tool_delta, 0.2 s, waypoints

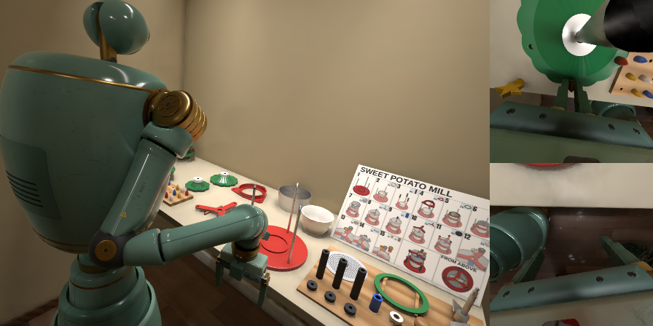R 44 509 473, 0 100 0, 91 0 -42, 110. L -453 432 1069, 0 100 0, 72 0 -69, 13. Base. Camera 508, 4 32 95, 99 -11 0

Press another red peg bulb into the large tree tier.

R500500500 L500500503500500500487 B500500500
